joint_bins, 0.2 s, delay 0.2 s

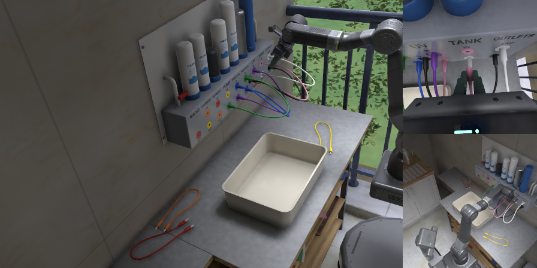R joints -2 27 58 -2 66 4, 685 -52 1183, 50 -2 -87, -3 -100 0, 12. Torso joints 403. Base. Camera -15 1428 1992, 51 -64 -58, -83 -54 -13

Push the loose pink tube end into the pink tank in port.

129 135 118 129 131 125 1 128 128 128 128
